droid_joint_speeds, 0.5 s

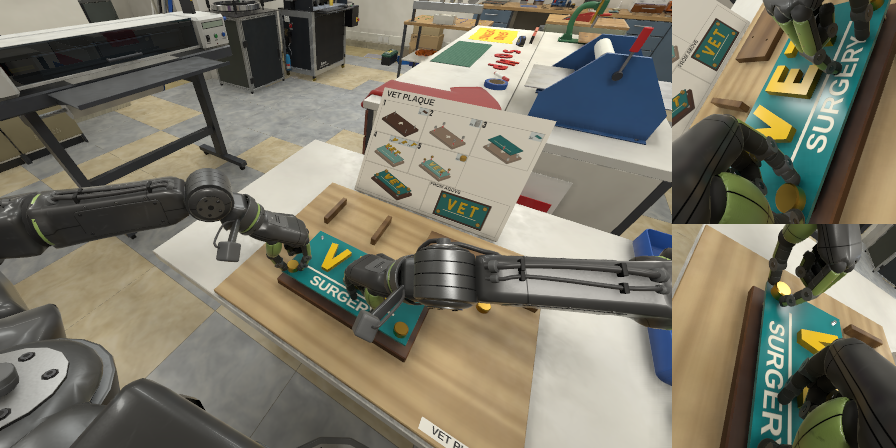R joints 92 17 -101 118 56 -53 53, 350 93 71, 1 1 -100, 48 87 1, 19, tips 15 23 124, 15 71 126, 6 44 75, -10 40 66, -21 39 60. L joints 65 83 -74 127 87 -49 -7, 375 254 74, 0 0 -100, -65 76 0, 8, tips 12 -29 124, 22 -61 126, 7 -44 70, -10 -42 63, -22 -41 56. Torso joints 407. Base. Camera 94 34 529, 65 29 -70, 40 -92 0

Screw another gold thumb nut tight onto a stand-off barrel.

[0.00, 0.00, 0.00, 0.00, 0.00, 0.00, 0.00, 0.82, 0.000, 0.000, 0.000, 0.000, 0.000, 0.000, 0.000, 0.000, 0.000, 0.000, 0.000, 0.000, 0.000, 0.000, 0.000, 0.00, 0.00, 0.00, 0.00, 0.00, 0.00, 0.00, 0.99, -0.019, 0.018, 0.005, 0.019, -0.016, 0.007, 0.000, 0.000, 0.000, 0.000, 0.000, 0.000, 0.000, 0.000, 0.000, 0.000, 0.000, 0.000, 0.000]
